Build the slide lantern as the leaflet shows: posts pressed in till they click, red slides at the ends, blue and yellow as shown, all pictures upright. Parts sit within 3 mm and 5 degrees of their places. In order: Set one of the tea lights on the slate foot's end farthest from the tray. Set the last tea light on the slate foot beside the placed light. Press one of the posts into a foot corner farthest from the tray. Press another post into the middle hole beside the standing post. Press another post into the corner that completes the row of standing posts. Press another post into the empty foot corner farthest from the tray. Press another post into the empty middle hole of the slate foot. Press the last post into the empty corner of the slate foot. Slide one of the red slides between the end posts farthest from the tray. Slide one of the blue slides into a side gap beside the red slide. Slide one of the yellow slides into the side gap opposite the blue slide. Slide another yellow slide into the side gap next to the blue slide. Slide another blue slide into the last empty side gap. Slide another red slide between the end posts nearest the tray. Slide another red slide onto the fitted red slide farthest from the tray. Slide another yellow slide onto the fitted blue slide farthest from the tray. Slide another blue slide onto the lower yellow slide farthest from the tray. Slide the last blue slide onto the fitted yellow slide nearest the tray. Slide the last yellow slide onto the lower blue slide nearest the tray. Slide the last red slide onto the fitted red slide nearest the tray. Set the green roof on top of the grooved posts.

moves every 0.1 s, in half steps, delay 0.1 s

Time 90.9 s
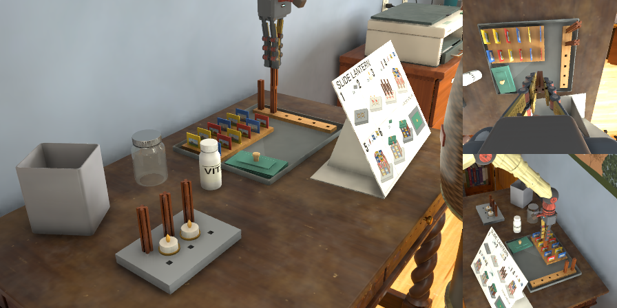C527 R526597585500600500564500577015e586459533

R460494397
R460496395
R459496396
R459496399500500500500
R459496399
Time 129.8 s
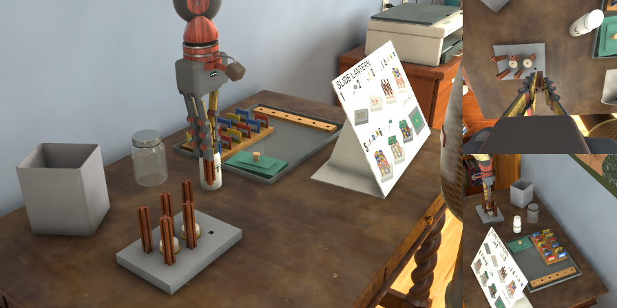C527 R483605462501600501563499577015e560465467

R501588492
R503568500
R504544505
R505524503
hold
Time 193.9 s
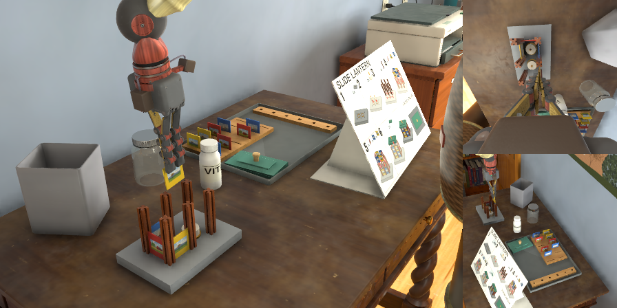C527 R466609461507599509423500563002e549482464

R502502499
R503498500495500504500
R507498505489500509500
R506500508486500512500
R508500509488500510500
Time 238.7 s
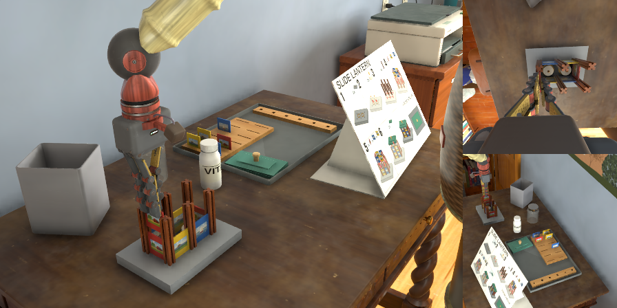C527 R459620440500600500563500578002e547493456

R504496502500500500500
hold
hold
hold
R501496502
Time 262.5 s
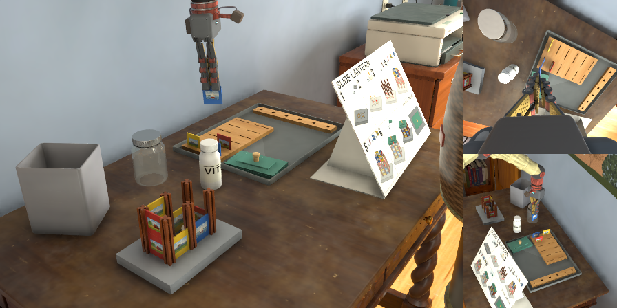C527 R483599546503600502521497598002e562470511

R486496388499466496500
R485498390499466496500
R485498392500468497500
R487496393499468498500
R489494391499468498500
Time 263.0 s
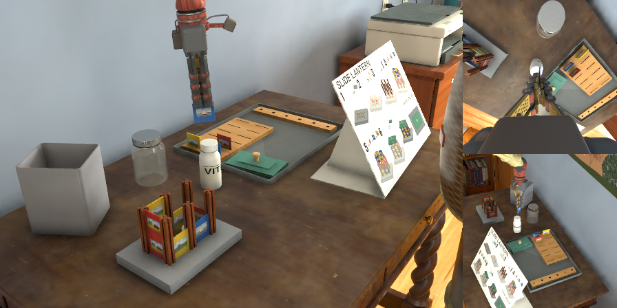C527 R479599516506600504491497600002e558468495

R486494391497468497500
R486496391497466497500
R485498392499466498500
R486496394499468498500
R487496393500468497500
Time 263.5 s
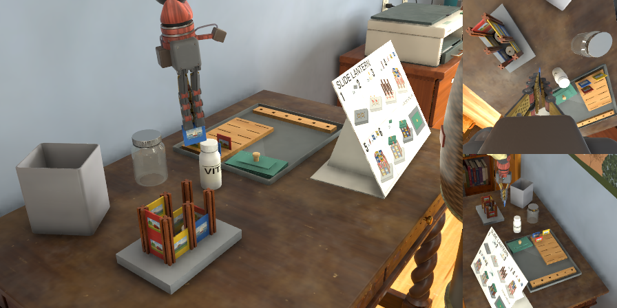C527 R475599486507600506461498592002e556468479

R487496393500466497500
R486496391499466498500
R487496393499468498500
R487502395499468498500
R488508403497468497500
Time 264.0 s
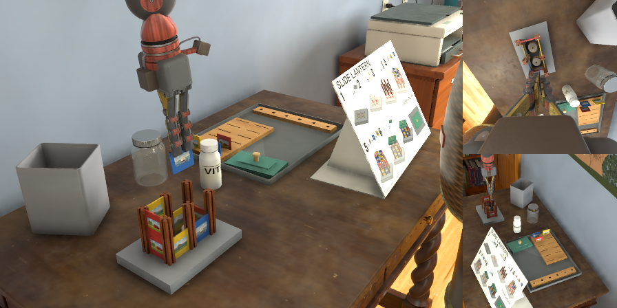C527 R470599457507599509435498576002e554473462

R490524427499476498500
R497536456499488498500
R501536483498496501500
R502520499
R504506502
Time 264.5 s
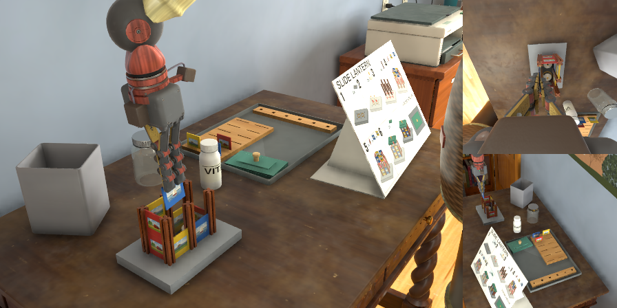C527 R468607439508599510422500563002e551482452

hold
hold
hold
hold
R503496503
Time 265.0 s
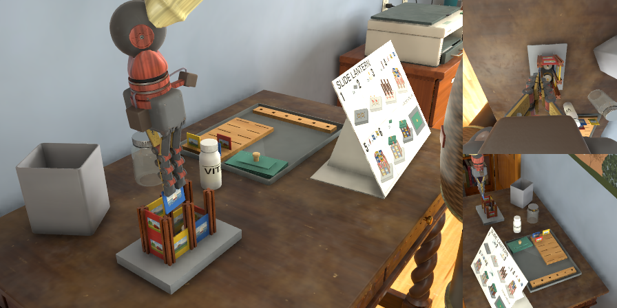C527 R468608439507599509422500563002e551482452

hold
hold
R504496505
R505496506
R505496506
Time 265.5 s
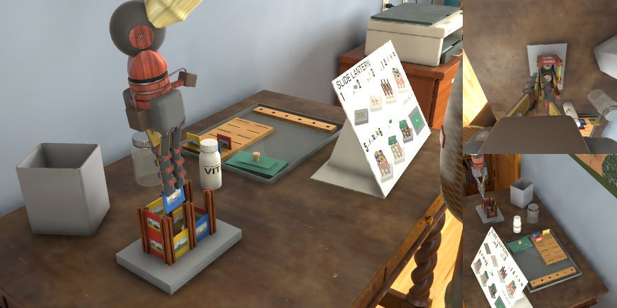C527 R468608440507599509423500563002e551482452

hold
hold
hold
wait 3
R503500500500498500500
R504504499
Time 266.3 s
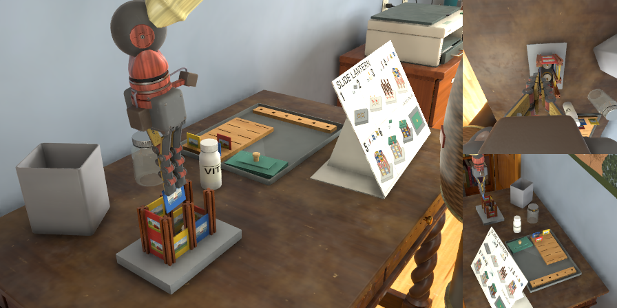C527 R468608440507599509422500563002e551482453

R504506499500498500500
R503504500
R503502500
R502500499498500501500
R504500502494500505500
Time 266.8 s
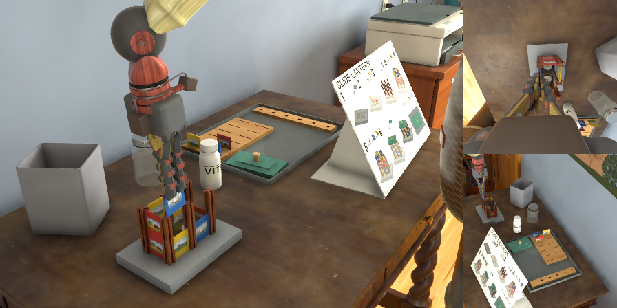C527 R468610440507599510422500562002e550484452

R507500505489500509500
R508500506486500512500
R506500508488500510500
R505504506492500506500
R504508505
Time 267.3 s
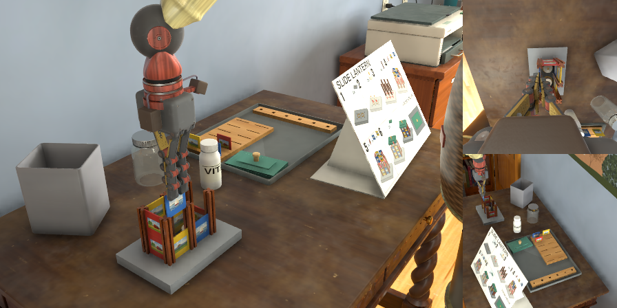C527 R469612441500600501422499562002e552479456

hold
hold
hold
R504494502
R504498502
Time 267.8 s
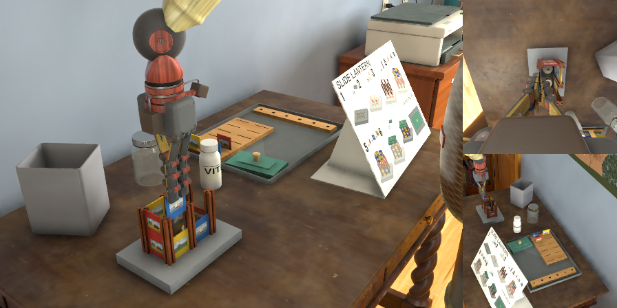C527 R469613441499600500422500562002e552479456

R503510500
R503524500
R503530500
R503528503
R504514502
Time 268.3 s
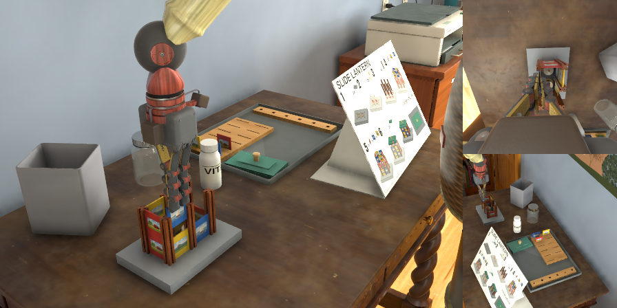C527 R469619441500600500422500562002e551483456

hold
hold
hold
R501496502500500500514
hold
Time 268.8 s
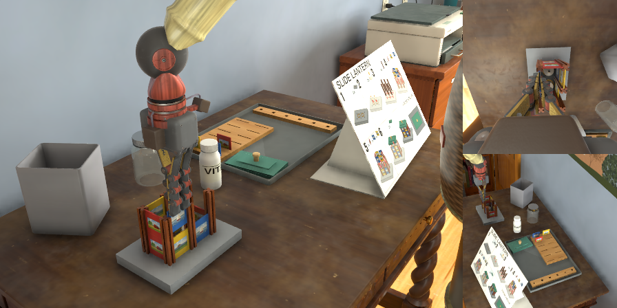C527 R469620441499600500422499562002e551484456

hold
R504496502
hold
hold
hold
hold
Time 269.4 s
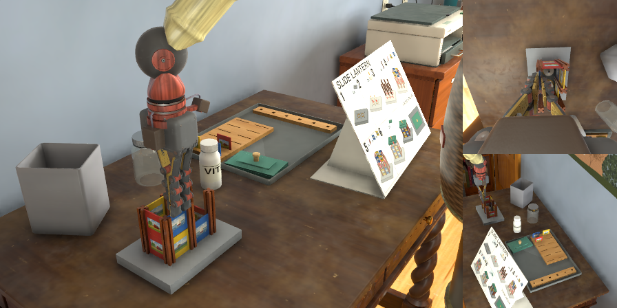C527 R469620441500600500422499562011e551484456

hold
hold
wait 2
R504480505
R505464512500502500500
R506456535500512500500
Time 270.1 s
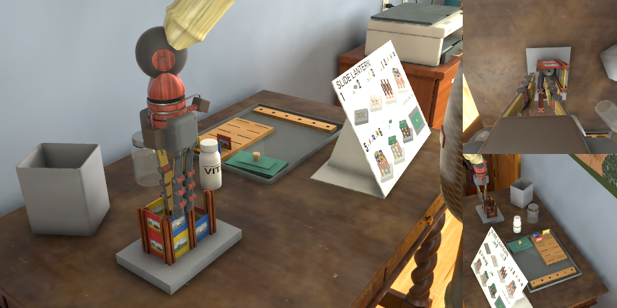C527 R469619441500600500422500562020e551483456

R510462558499524498500
R514478578499534498500
R514490591500538500500
R516498596500538500500
R515496595500538500500
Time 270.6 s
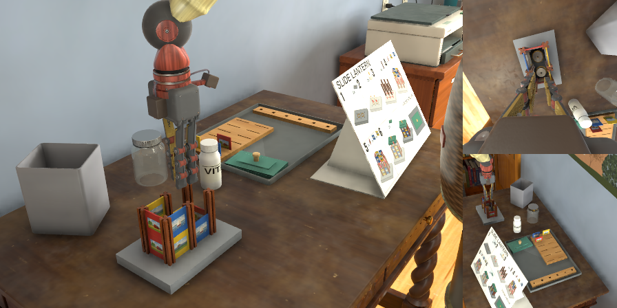C527 R471612457500600500438500578020e553476465

R515496595500538500500
R515494595502538499500
R516498596502538499500
R515498595503538500500
R516496596501540502500
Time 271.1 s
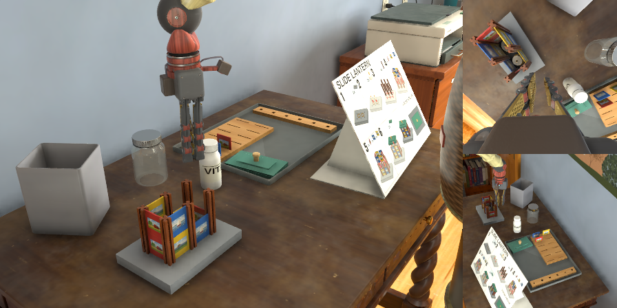C527 R474612483500600499469501595020e554474479

R515494595500540500500
R515496595500538500500
R515498595502538499500
R515498595502538499500
R515496595500538500500
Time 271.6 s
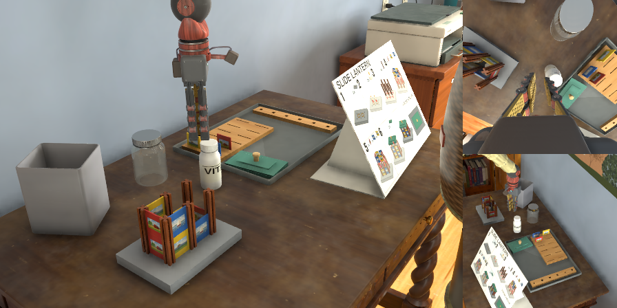C527 R478613508500600499505501600020e556474493

R516496596501538502500
R515496595503538500500
R514500591502538499500
R513506586500538500500
R512516579500538500500
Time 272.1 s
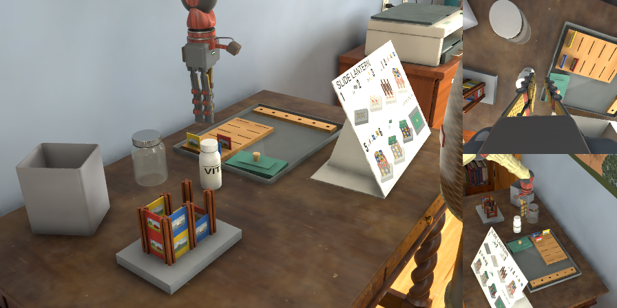C527 R481613534500600500540500592020e558476507

R513526568502536499500
R511546559503528500500
R509564550501516502500
R509572535
R504564517
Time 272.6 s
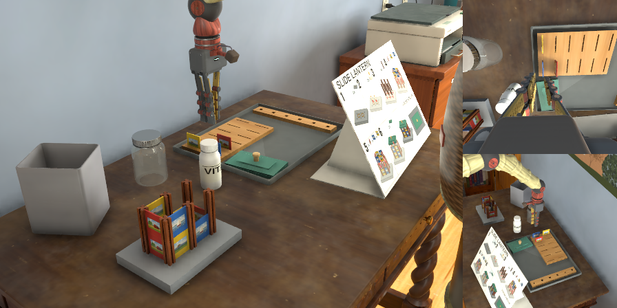C527 R483623552500600499563500577020e557487518

R504544505
R503524500
hold
R503498497
hold
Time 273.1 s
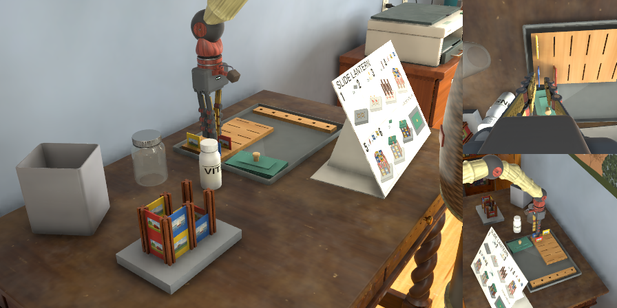C527 R483635554500600499563500577020e556496520

R502498499
hold
hold
hold
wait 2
R503496497
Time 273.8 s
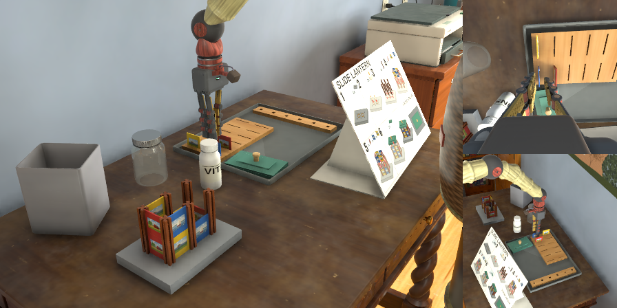C527 R483635554500600500563500577020e556496520

R502496496
hold
hold
hold
R500512500
R499526498
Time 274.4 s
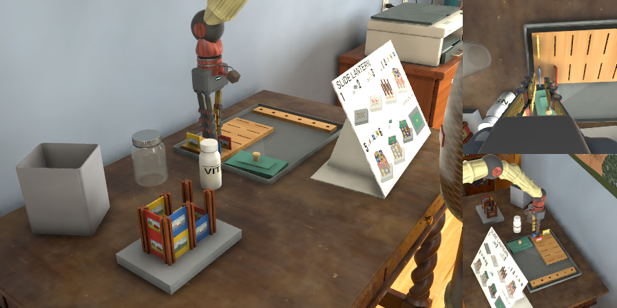C527 R483635554500600500563500577020e556496520

R502530499
R500520500
R503508500
hold
hold
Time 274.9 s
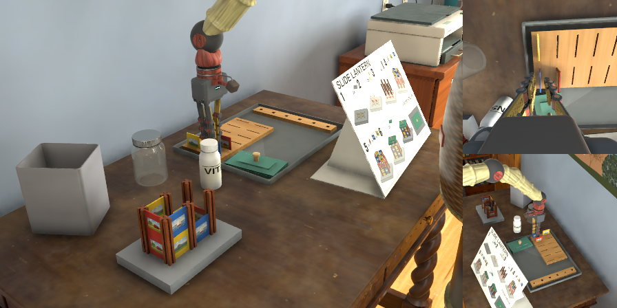C527 R483641554500600499563500577020e554502520

R502496499500500500480
hold
hold
hold
hold
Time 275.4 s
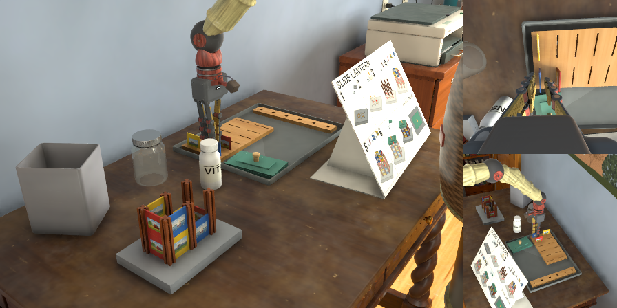C527 R483641554500600499563500577019e554502520

hold
hold
hold
hold
hold
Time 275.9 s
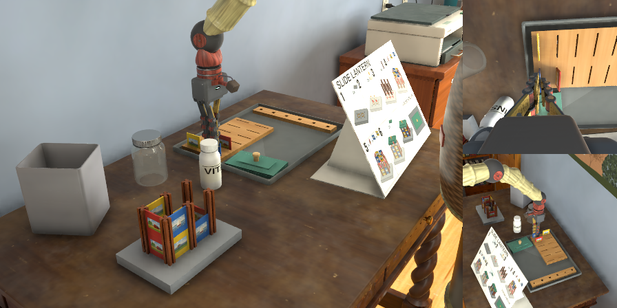C527 R483641554500600499563500577002e554502520

hold
hold
R503480500
R503460500
R502428499
R503408497
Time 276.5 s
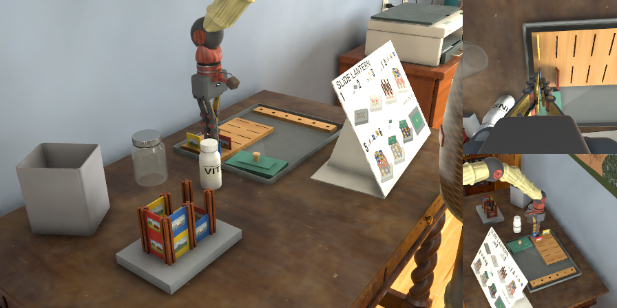C527 R483638554500600500563500577002e555499520

R500392494
R500390487
R495398473500498500500
R492410457500494497500
R493434448500482497500
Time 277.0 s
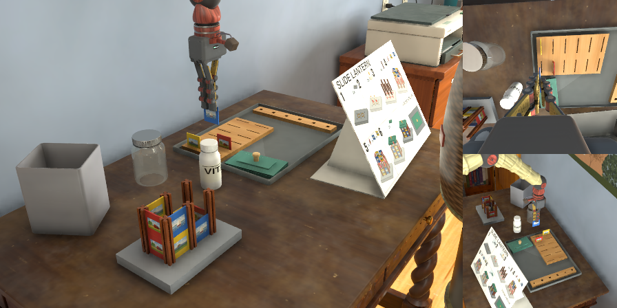C527 R482612551499600500563501578002e560479516

R493456448500468497500
R493474446499462496500
R490478442499462496500
R490484435500464497500
R490488430500464497500
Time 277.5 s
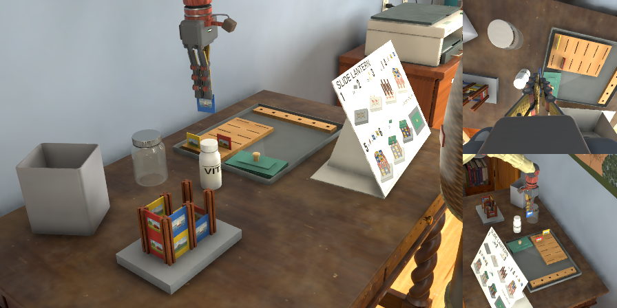C527 R480601537502600501540499592002e560471507

R489492425500462497500
R489494425499462496500
R489496425497464497500
R489498425499464498500
R489496425499462498500
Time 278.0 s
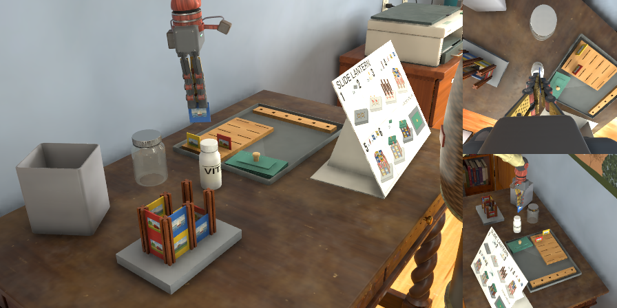C527 R476600517505600502507498600002e557470496

R489496425500462497500
R489496425500462497500
R489496425499464498500
R489496425499464498500
R489496425499462496500
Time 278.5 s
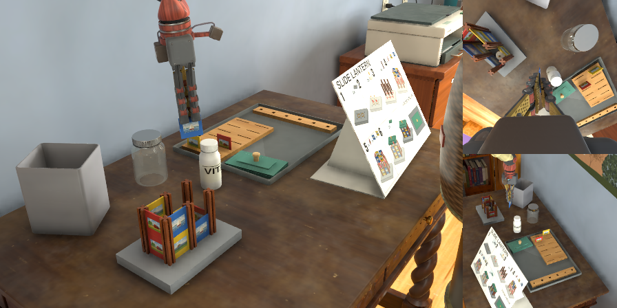C527 R472600496506600505472497596002e555470484

R489498425499462496500
R486496425499464498500
R488496427499464498500
R490498427500464497500
R491502431500462497500
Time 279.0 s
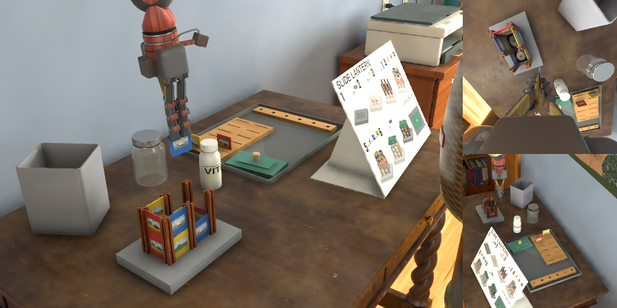C527 R468600476508599507441499581002e552473473

R492508441499466498500
R495526457499478498500
R498536473498488501500
R501534489
R502518496
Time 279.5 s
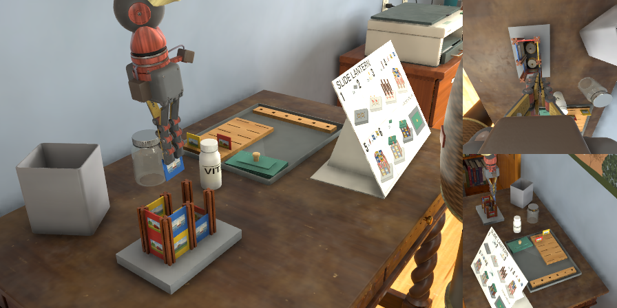C527 R466605461508599509423500564002e550480464

R503506500
R504498502500500500500
hold
hold
R503496500
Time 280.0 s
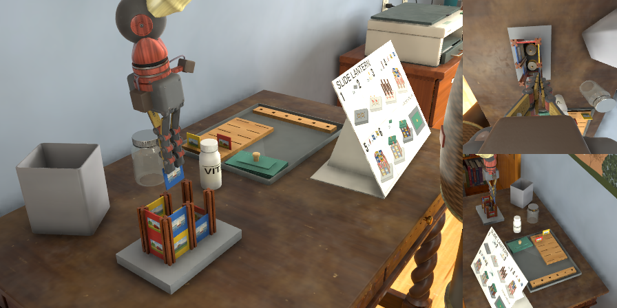C527 R466608461507599509423500563002e549482464

hold
hold
hold
hold
R504496505
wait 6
R504502502500498500500
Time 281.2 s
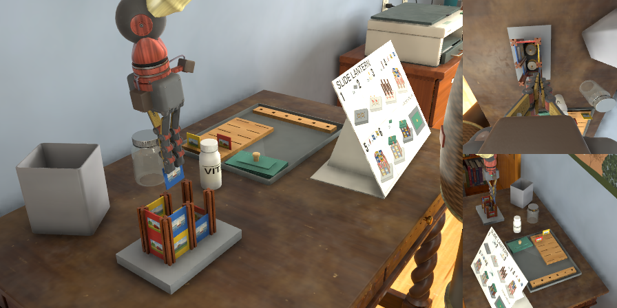C527 R466608461507599509423500564002e549482464

R506506500
R504506499502498499500
R502502499500498500500
R503500500494500505500
R507500505489500509500
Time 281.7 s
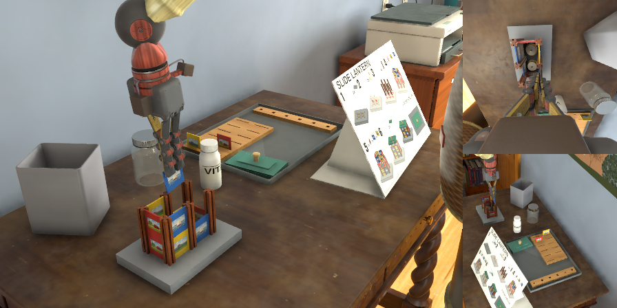C527 R466610461508599509422500562002e549483464

R508498509486500512500
R508500509488500510500
R505504506492500506500
R505508503
R504506502
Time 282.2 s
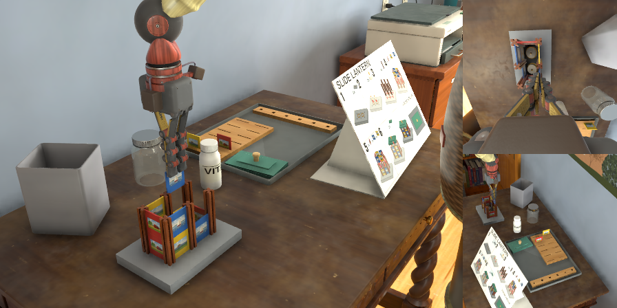C527 R467612462500600500422500562002e551479468

hold
hold
hold
hold
R504510502
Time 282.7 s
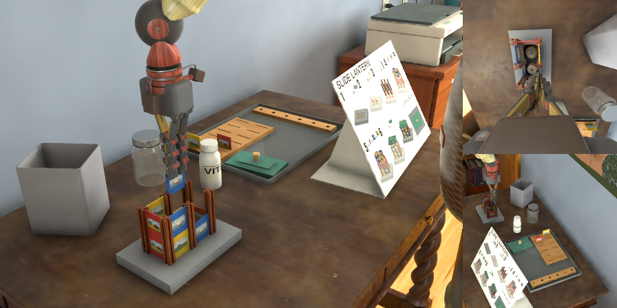C527 R467613462500600500422500562002e551479468

R503524500
R503532500
R503528500
R504514502
R504500502
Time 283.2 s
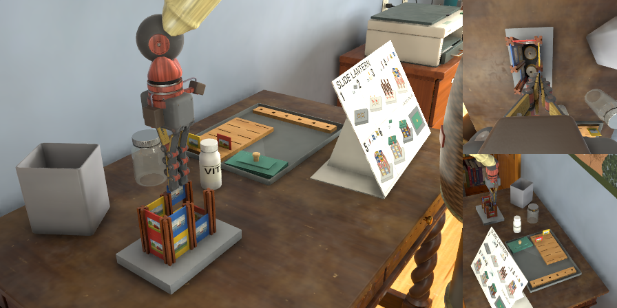C527 R467620462500600500422500562002e549484468

hold
hold
R503496500500500500514
hold
hold
hold
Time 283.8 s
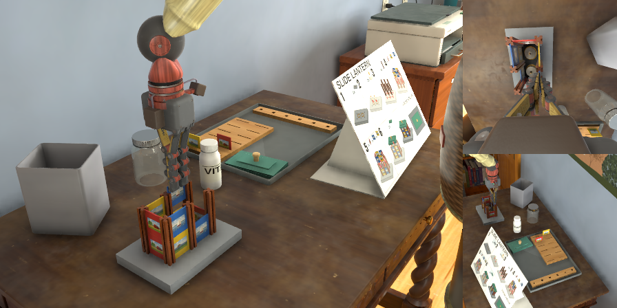C527 R467620462500600500422500562002e549484468

hold
hold
R503496503
hold
hold
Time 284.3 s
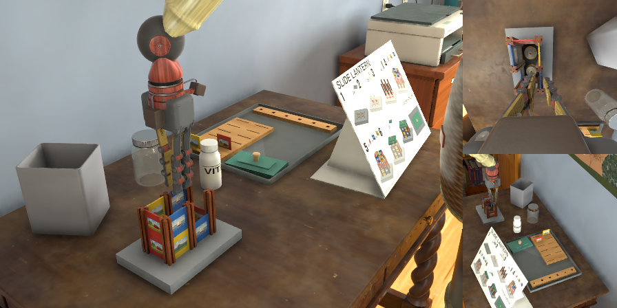C527 R467620462500600500422500562020e549484468

hold
R504480505
R505464512500502500500
R503458531500514500500
R504468554500526500500
R503482574500534500500
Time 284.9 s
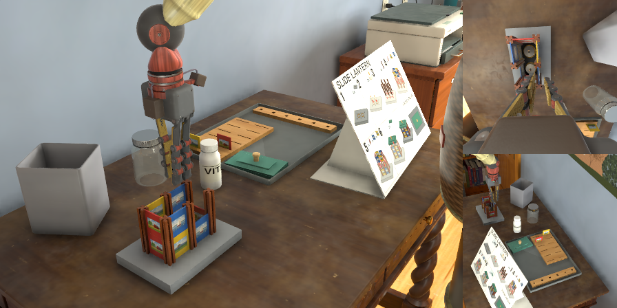C527 R467615465500600500424500565020e551480469

R503492584500536500500
R504496588500538500500
R506496587500538500500
R506496587500538500500
R506496587500538500500
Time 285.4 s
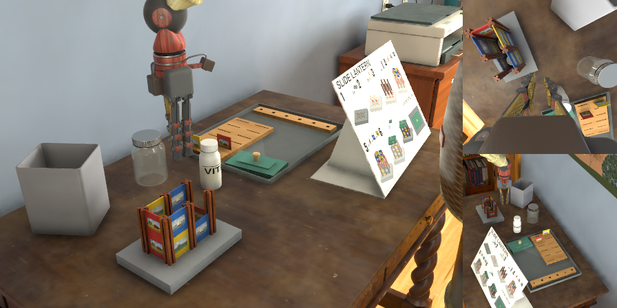C527 R467613487500600500450500587020e551479481

R506496587500538500500
R504496588503538500500
R504498588503538500500
R504498585500538500500
R504496585500538500500
